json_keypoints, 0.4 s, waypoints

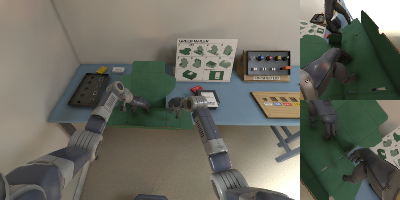R 587 -106 855, 2 1 -100, 91 41 2, 57, tips 15 10 124, 21 83 126, 4 83 125, -13 84 122, -28 86 109. L 597 93 817, 1 0 -100, -23 97 0, 55, tips 16 -13 124, 21 -84 125, 4 -82 125, -12 -84 121, -27 -86 109. Base. Camera 108 3 1502, 66 4 -75, 6 -100 0
{"right": {"points": [583.9, -107.0, 975.3, 551.3, -121.9, 854.4, 622.0, -90.1, 856.3], "thumb": [14.9, 10.5, 124.5], "index": [21.3, 83.0, 125.6], "middle": [4.3, 82.9, 125.5], "ring": [-12.6, 84.1, 121.6], "little": [-27.7, 85.7, 109.1]}, "left": {"points": [596.1, 93.0, 936.9, 588.7, 129.4, 816.9, 605.8, 56.7, 817.0], "thumb": [15.7, -13.3, 123.9], "index": [21.2, -83.8, 125.0], "middle": [4.4, -82.1, 124.7], "ring": [-12.4, -83.7, 121.3], "little": [-27.5, -85.7, 109.3]}, "base": [0.0, 0.0, 0.000]}

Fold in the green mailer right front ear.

{"right": {"points": [523.3, -167.6, 967.3, 489.7, -183.0, 846.6, 561.0, -150.7, 848.0], "thumb": [15.1, 11.6, 124.6], "middle": [4.3, 83.0, 125.5], "ring": [-12.6, 83.9, 121.6], "little": [-27.8, 86.5, 109.4]}, "left": {"points": [593.3, 95.1, 922.3, 584.8, 132.4, 802.4, 602.0, 58.3, 802.2], "thumb": [15.5, -11.5, 123.9], "index": [21.1, -83.0, 125.2], "middle": [4.3, -81.4, 124.6], "ring": [-12.4, -83.5, 121.3]}, "base": [0.4, 0.5, 0.000]}
